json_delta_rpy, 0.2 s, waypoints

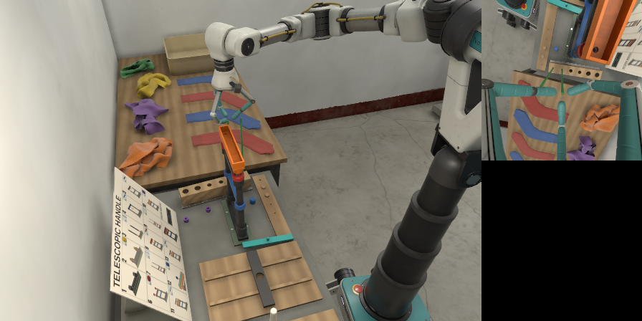R 571 -346 305, -2 2 -100, 99 -11 -2, 22, tips 0 -17 167, 15 9 167, -15 9 167. Base. Camera 610 594 951, -6 -76 -65, -100 10 -2

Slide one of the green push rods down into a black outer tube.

{"arm": {"position": {"x": 0.4, "y": 0.2, "z": -15.5}, "rotation": {"roll": -0.6, "pitch": -0.1, "yaw": 0.0}, "grip": 0.14, "thumb": {"thumb_x": 0.0, "thumb_y": -1.1, "thumb_z": 0.6}, "index": {"index_x": 0.5, "index_y": 0.3, "index_z": 0.5}, "middle": {"middle_x": -0.5, "middle_y": 0.3, "middle_z": 0.5}}, "base": {"forward": 0.0, "left": -0.2, "turn_left": 0.0}}
